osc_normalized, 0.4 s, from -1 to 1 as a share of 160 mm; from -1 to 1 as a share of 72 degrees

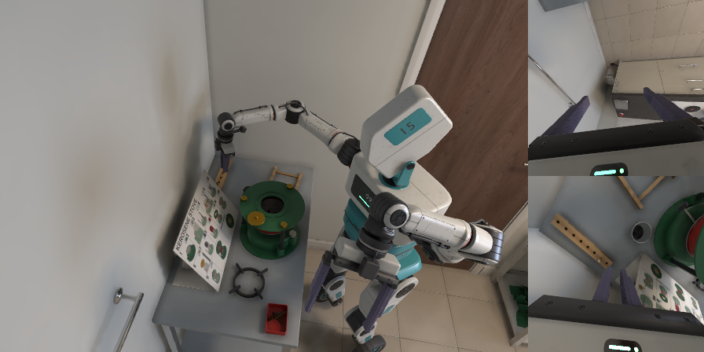R 462 -585 207, 7 0 -100, 6 100 1, 20. L 551 342 618, 48 28 -83, -76 60 -24, 128. Base. Camera 878 569 1398, -33 -62 -71, -90 44 4

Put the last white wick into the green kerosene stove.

[0.031, -0.297, -0.480, -0.007, -0.033, -0.235, 0.69, 0.000, 0.000, 0.000, 0.000, 0.000, 0.000, -1.00, 0.000, 0.000, 0.000]
